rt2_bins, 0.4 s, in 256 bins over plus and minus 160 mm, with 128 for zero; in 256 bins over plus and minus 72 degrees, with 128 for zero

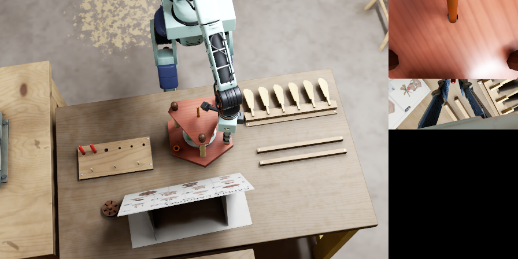R 540 58 84, 0 -1 -100, -97 25 -1, 25. Base. Camera 1286 -96 1747, -43 2 -90, 14 99 -4

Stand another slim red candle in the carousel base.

0 128 128 166 128 128 128 210 128 128 128
